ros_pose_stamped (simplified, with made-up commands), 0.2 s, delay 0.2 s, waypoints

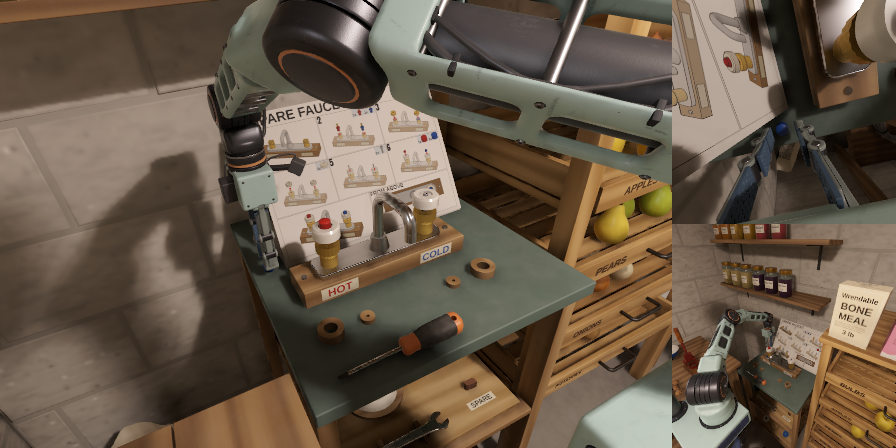R 631 254 43, 0 1 -100, -100 0 0, 35. Base. Camera 24 357 474, 78 -32 -54, -43 -90 -8
pose: {position: {x: 0.6315, y: 0.2545, z: 0.0434}, orientation: {x: -0.706, y: 0.708, z: 0.001, w: 0.003}}
gripper: {position: 0.0350}
base: {forward: 0.0000, left: 0.0000, turn_left: 0.000}

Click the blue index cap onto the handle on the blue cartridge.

pose: {position: {x: 0.6359, y: 0.2546, z: 0.0274}, orientation: {x: -0.706, y: 0.708, z: -0.001, w: 0.000}}
base: {forward: 0.0000, left: -0.0001, turn_left: 0.000}
